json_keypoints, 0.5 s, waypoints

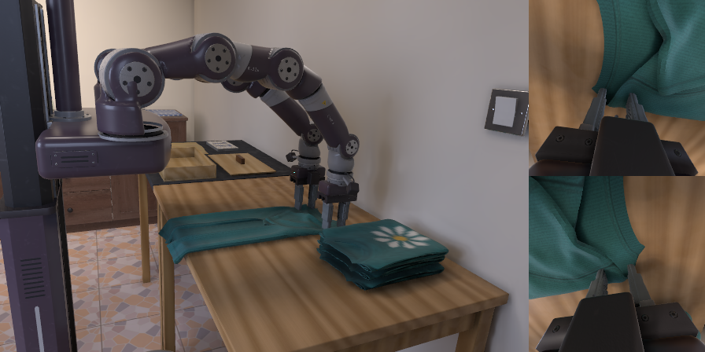R 576 -146 16, -1 0 -100, 100 1 -1, 36. L 573 15 16, -1 0 -100, -100 -1 1, 36. Base. Camera -6 -992 437, 38 88 -28, 92 -38 5
{"right": {"points": [577.1, -145.8, 136.0, 547.5, -146.1, 16.4, 603.6, -145.8, 15.7]}, "left": {"points": [573.9, 14.6, 136.4, 544.9, 14.7, 16.7, 600.6, 15.3, 16.1]}, "base": [0.0, 0.0, 0.000]}

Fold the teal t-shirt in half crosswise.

{"right": {"points": [580.1, -145.1, 132.1, 550.4, -145.6, 13.6, 595.9, -145.3, 11.0]}, "left": {"points": [576.0, 13.4, 132.5, 546.1, 15.2, 14.0, 592.2, 15.7, 11.4]}, "base": [-0.1, 0.0, 0.000]}
